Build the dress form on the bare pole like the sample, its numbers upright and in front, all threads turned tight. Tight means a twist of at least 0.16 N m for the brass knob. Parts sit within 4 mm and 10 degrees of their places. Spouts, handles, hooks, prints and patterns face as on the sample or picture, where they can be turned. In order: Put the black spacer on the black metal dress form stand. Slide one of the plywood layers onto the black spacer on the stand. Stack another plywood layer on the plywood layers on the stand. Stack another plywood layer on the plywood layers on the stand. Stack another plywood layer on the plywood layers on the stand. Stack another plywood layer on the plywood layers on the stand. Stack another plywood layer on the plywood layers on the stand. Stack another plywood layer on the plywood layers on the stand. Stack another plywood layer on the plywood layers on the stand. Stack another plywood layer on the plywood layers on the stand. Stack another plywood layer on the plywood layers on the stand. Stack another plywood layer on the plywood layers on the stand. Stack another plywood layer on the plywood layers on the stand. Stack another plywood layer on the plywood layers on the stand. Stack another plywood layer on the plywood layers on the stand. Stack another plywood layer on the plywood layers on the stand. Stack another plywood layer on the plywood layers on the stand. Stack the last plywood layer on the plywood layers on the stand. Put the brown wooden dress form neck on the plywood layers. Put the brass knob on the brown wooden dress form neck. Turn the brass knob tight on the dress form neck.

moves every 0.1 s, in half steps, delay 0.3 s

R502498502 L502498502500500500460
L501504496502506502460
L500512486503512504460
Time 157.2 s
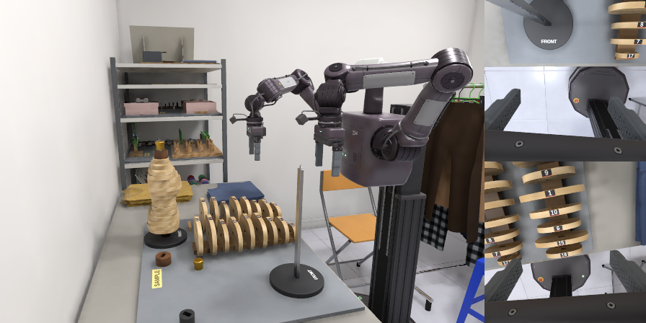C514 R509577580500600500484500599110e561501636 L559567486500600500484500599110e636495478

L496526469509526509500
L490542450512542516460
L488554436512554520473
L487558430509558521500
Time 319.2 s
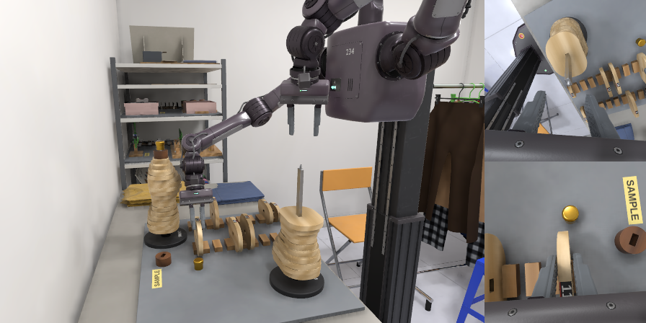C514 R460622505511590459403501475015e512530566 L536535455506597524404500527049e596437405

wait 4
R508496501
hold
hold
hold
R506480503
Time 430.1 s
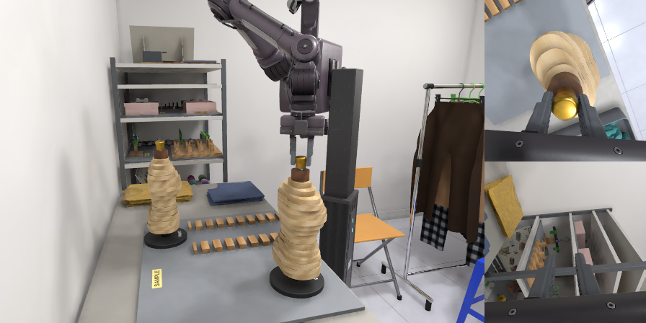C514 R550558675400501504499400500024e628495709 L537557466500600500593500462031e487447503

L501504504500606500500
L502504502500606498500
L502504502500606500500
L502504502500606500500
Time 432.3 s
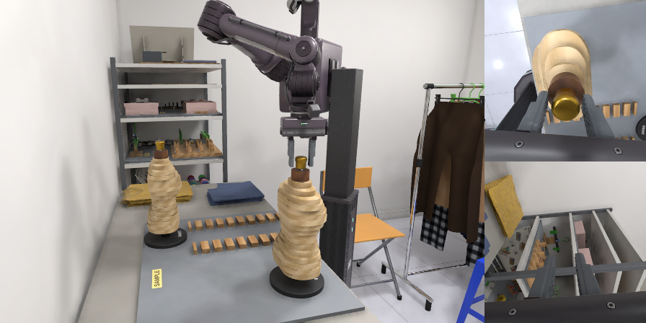C514 R550558675400501504499400500024e628495709 L537558466500600500400500493042e479460502

L500500500500396500500
L500498500500394500500
L500498500500396500500
L502500500500396500500
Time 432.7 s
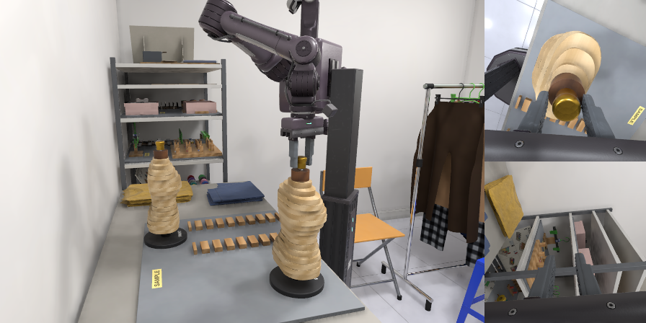C514 R550558675400501504499400500024e628495709 L537558466501600500422500437042e480458502

L502500500500394500500
L502500500500394500500
L500500500498396500500
L500500500500396500500
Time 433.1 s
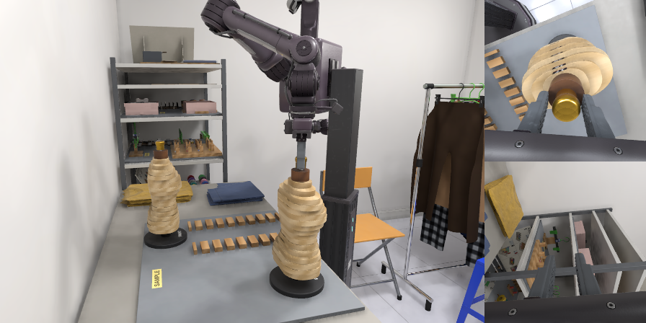C514 R550558675400501504499400500024e628495709 L537558466500600501492501400042e482454502

L502498500500394500500
L502498500500394500500e508486501
L500500500500396500500
L502500498500396500500
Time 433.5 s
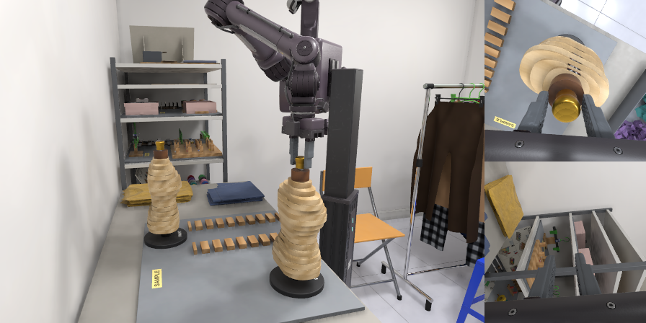C514 R550558675400501504499400500024e628495709 L537558466500600500566500425042e485450502

L500500500500394500500
L502498500500394500500
L502498500500396500500
L502500500500396498500
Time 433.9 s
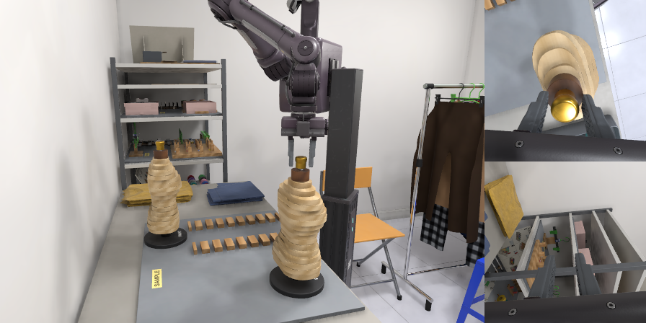C514 R550558675400501504499400500024e628495709 L537558466500600500600500496042e487447502

L500500500500394498500
L500500500500394500500
L500498500500396500500
L502498500500396500500
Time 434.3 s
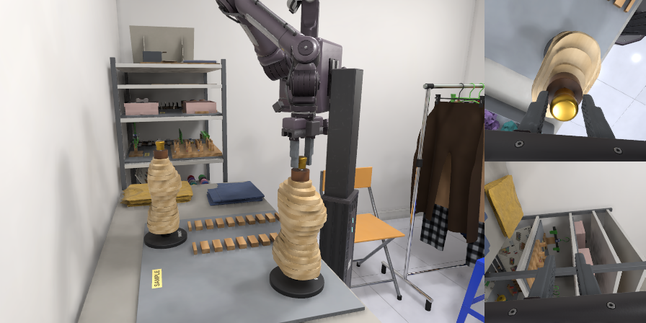C514 R550558675400501504499400500024e628495709 L537558466500600500572500569042e491442503

L502500500500394500500e504498501
L500500500500394500500e498502500
L498500500500396500500e498500500
L500500500500400500460e500500500
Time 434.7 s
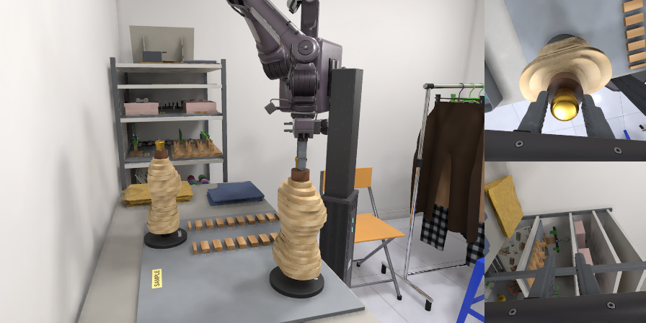C514 R550558675400501504499400500024e628495709 L537558466500600500500500600042e497437504

L502498500500426500460
L500498500500454500460
L500498500500470500464
L500500502500480500500
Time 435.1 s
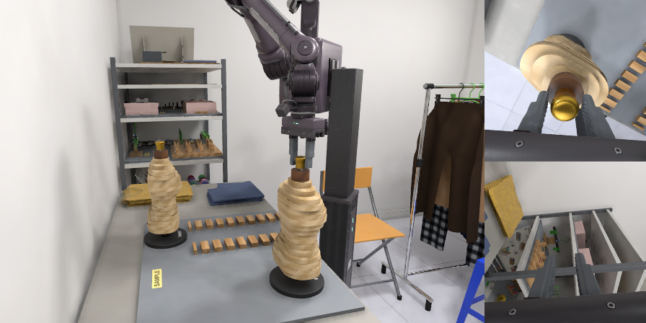C514 R550558675400501504499400500024e628495709 L537558466500600500431500572042e496437504

L500500502500494500500
L500500500500508500500
L500500500500528500500
L500500500500550500500e484514496
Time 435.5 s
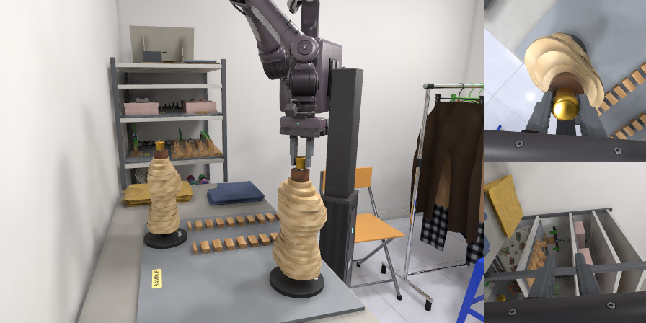C514 R550558675400501504499400500024e628495709 L537558466500600500417501556031e498436505

L500500502500576500500
L500500502500596500500
L500500502500604500500
L500500502500606500500
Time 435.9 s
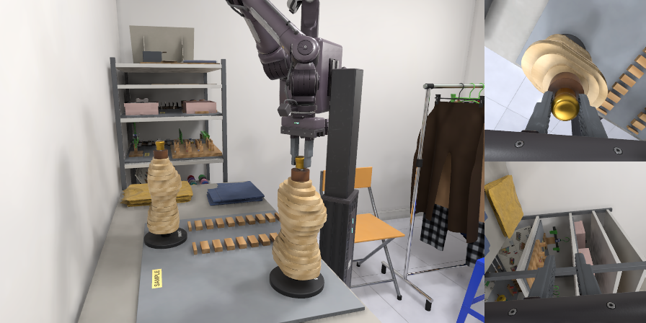C514 R550558675400501504499400500024e628495709 L537558466500600500437501578031e496437505

L500500502500608500500e476526495
L500500502500608500500
L500500502500606500500
L500500502500606500500
